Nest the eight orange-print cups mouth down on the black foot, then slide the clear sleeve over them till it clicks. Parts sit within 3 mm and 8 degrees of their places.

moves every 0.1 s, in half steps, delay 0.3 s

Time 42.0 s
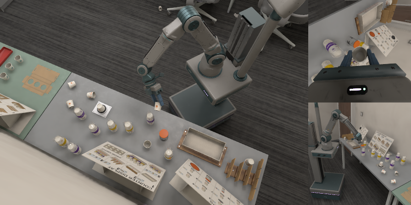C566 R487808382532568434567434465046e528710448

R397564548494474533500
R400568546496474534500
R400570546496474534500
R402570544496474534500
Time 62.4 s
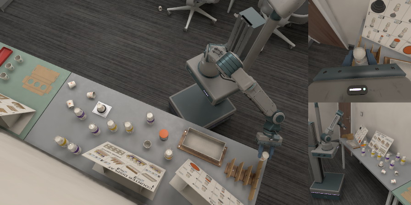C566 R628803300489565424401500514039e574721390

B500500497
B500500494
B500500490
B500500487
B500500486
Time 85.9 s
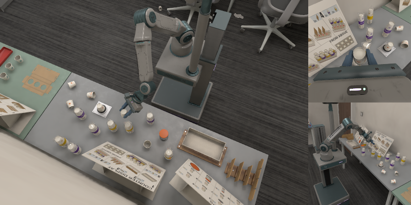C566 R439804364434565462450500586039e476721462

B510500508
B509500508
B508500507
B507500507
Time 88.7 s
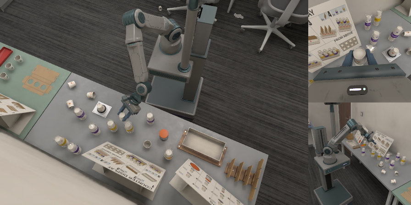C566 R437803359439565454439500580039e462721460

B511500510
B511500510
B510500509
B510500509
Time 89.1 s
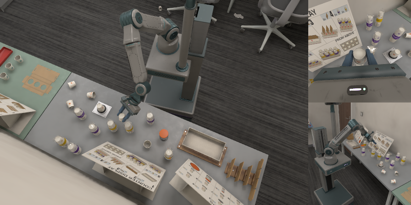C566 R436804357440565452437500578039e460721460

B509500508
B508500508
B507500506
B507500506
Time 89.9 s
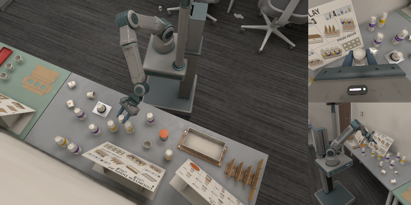C566 R436804355443565449434500575039e454721459

B501500501
hold
B501500501
B502500501
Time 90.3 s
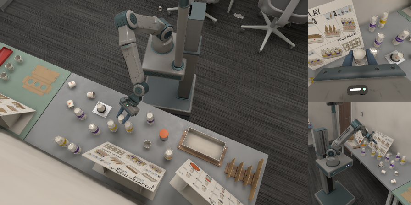C566 R436804355443565449433500574039e453721458

B503500502
B504500504
B506500505
B507500506
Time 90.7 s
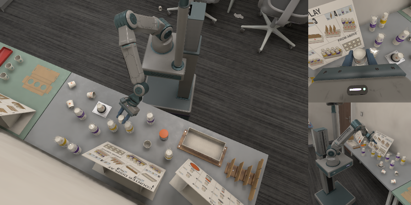C566 R436803355443565449433500574039e453721458

B507500507
B508500508
B509500509
B510500509
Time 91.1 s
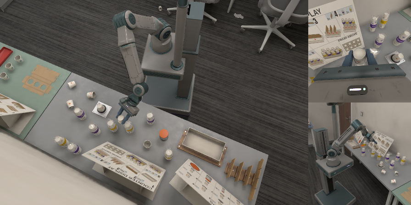C566 R435804354444565448432500573039e451721458

B510500509
B510500509
B511500510
B511500510
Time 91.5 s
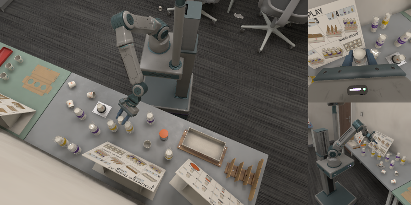C566 R435804353445565447430500571039e448721457

B511500510
B511500510
B511500510
B510500510
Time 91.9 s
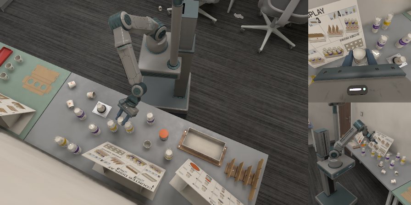C566 R435804352447565445428500570039e446721456

B510500509
B510500508
B509500507
B508500507
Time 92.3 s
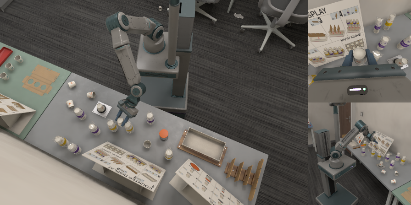C566 R435804350448565444426500568039e443721455

B507500507
B506500506
B505500504
B504500503
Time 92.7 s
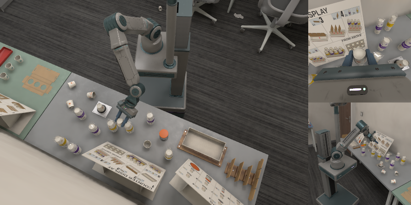C566 R435804349450565443425500566039e440721454

hold
B501500501
hold
B502500501
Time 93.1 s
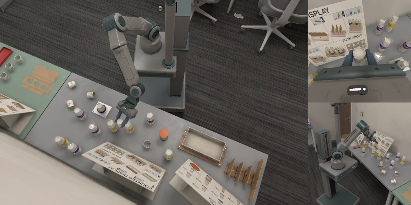C566 R435804349450565442424500565039e438721454

B503500502
B504500504
B505500505
B507500507
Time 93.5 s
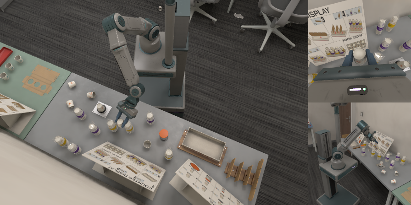C566 R435803348451565442424500565039e438721454

B508500507
B509500508
B510500509
B510500510
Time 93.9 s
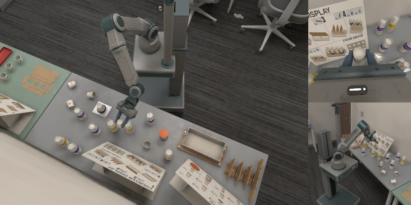C566 R435803348451565441423500564039e437721453

B511500510
B511500510
B511500510
B510500509
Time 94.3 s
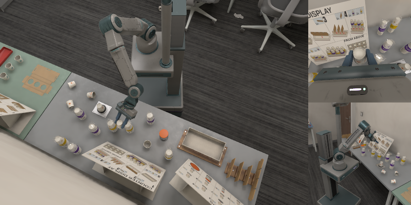C566 R435804346453565440421500561039e433721451

B510500509
B509500508
B508500507
B507500506
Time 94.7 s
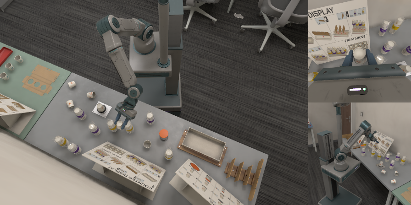C566 R435804345454565439420500560039e431721450

B506500505
B504500504
hold
hold
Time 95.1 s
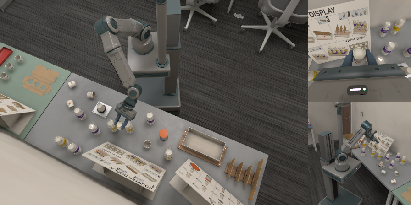C566 R435803344456565438418500558039e428721449

hold
hold
R498504520500502500500 B500500500
R495508544500504500500
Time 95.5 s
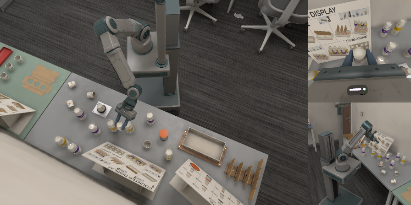C566 R435803344456565437418500557039e428721449

R491512569500506500500
R491518590500508500500
R487522605500510500500
R484524613500510500500
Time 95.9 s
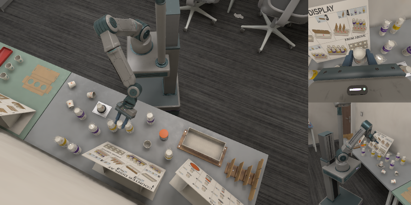C566 R435804348455565438419500558039e428719451

R471528601500510500500
R457534583500512500500
R436542559502512500500
R418550540502512500500
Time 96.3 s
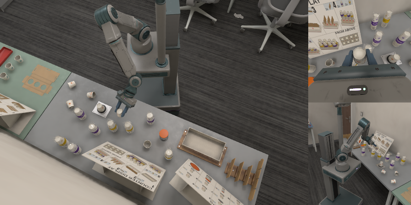C566 R432809369452564440422500563039e430712461

R414560524500510500500
R422566512500510500500
R437562502500508500500
R454554496500506500500
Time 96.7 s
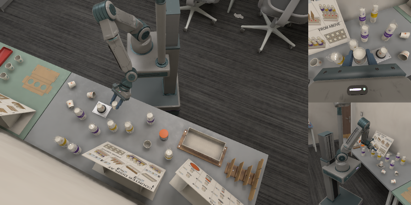C566 R420817382447564445428500569039e426712464

R468538498500506500500
R480524500
R492512499
hold
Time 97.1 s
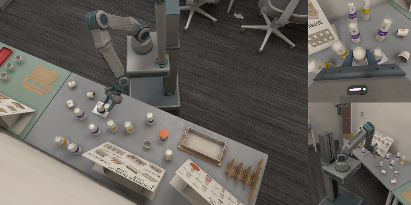C566 R406830383444564448432500573039e415721459

R500500500
hold
R498500504
R485500510
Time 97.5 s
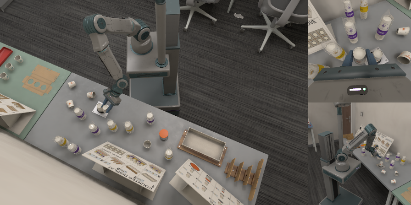C566 R404834383443564449433500574039e413724457

R469498520
R454498531
R445500536
R448506532
R459514525
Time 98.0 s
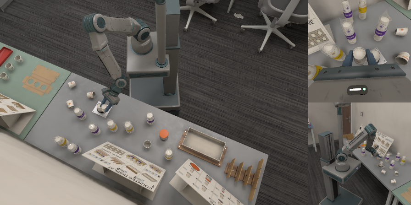C566 R401834385443564449433500574039e411723460

R476524517
R489530509
R498536504
R500536500
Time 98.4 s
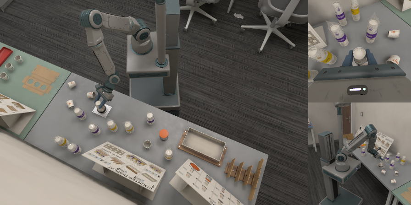C566 R390835392443564449433500574039e407723466

R500538500
R500536500
R500530500
R500522500500500500528
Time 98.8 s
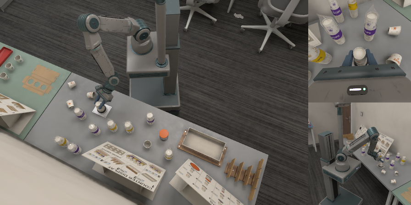C566 R389842393443565449433500574039e402729464

R500514500
R500504500
hold
hold
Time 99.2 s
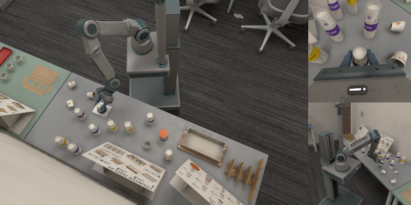C566 R389849393443565449433500574067e398735460

hold
R511484509
R522466521
R529448528
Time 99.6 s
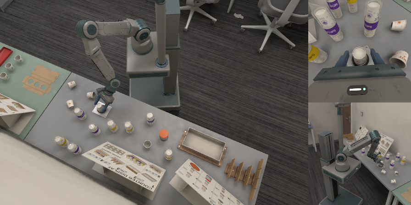C566 R389849393443565449433500574067e398735460

R529444530502498500500
R515444524506492499500
R500452518514486498500
R486470512521478497500
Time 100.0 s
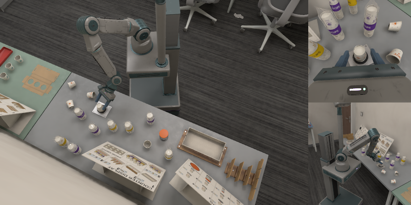C566 R393843396443565449433500574067e402729463

R478488511525470495500
R472502515529460494500
R468506518533452492500
R467506520533446490500
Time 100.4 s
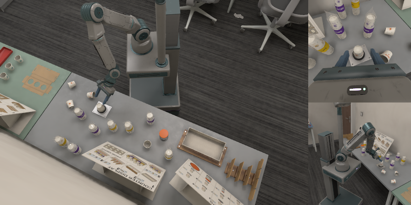C566 R393833401451571450424493565067e411715475

R467504520530442490500
R467502520524440489500
R465502520522440489500
R465502520518438486500
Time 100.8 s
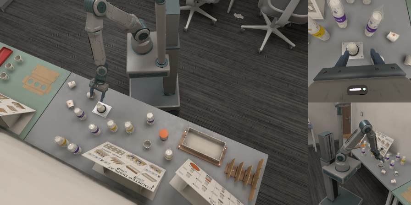C566 R386834405473585454406487532067e417711477

R467502522514438484500
R467502524510438483500
R467502524506438483500
R469506522500436482500
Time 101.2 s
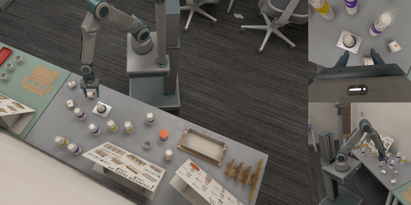C566 R379834409499592461401494486067e415713473

R469510522497438479500
R471514523493438479500
R473520521491440479500
R475526521487440476500
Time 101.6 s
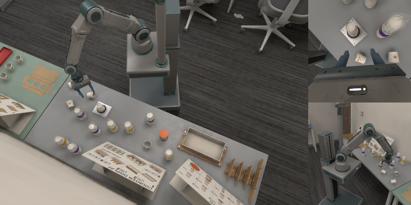C566 R373835413523592469414505448067e405720474

R477530523483442474500
R479530524481446473500
R479528522481452475500
R484524516483460478500
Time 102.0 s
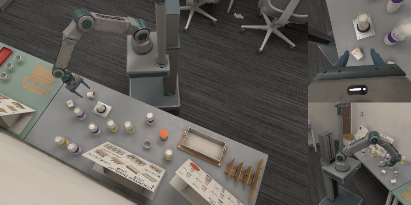C566 R366840419552583482452511413067e387740474

R486520514484470482500
R491514511488480486500
R493510507491488491500
hold
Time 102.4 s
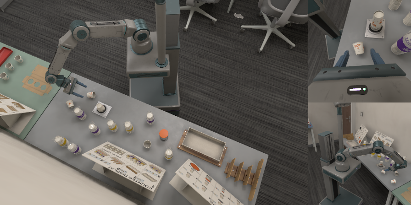C566 R363845423568572491481506402067e379754474

hold
hold
hold
R510510497
